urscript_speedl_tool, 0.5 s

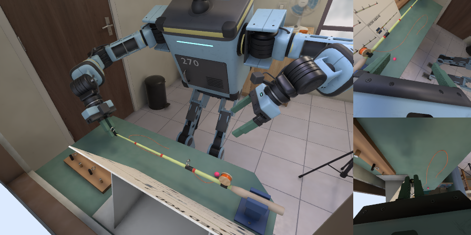R -270 477 533, 45 77 -45, 50 20 84, 10. L 166 373 455, -66 74 13, 20 1 98, 110. Base. Camera 562, -3 61 79, 100 5 0

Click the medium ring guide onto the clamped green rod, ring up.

speedl(in_tool([-0.105, -0.001, 0.084, 0.01, 0.01, -0.01]), a=5) # right
rq_move(254) # right
speedl(in_tool([0.000, 0.000, 0.000, 0.00, 0.00, 0.00]), a=5) # left
rq_move(0) # left
set_base([0.000, 0.000, 0.000])
